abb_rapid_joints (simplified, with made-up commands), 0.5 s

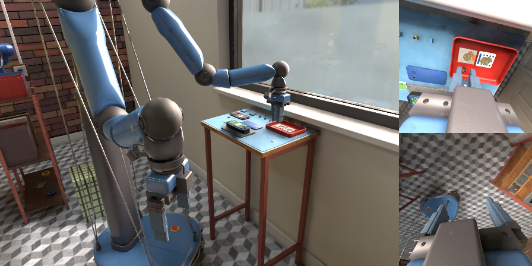R joints 32 16 98 0 -114 -32, 453 -450 111, 0 0 -100, 0 -100 0, 94. L joints 16 25 73 0 -98 38, 567 355 50, 0 0 -100, 81 -58 0, 19. Torso joints 737. Base. Camera 695 -839 495, -37 84 -39, 93 38 -6
T_ROB_R: MoveAbsJ [32.1,15.9,98.1,0.0,-114.0,-32.1], v10, fine, tool0;
T_ROB_R: g_MoveTo 94.0;
T_ROB_L: MoveAbsJ [16.1,24.9,73.3,0.1,-98.2,38.3], v10, fine, tool0;
T_ROB_L: g_MoveTo 18.7;
Set_torso [737.0];
Set_base [0.0,0.0,0.0];

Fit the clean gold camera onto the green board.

T_ROB_R: MoveAbsJ [32.1,15.9,98.0,0.0,-114.0,-32.1], v10, fine, tool0;
T_ROB_L: MoveAbsJ [28.5,22.6,75.1,-0.3,-97.7,24.7], v300, fine, tool0;
Set_base [-0.1,0.0,0.0];
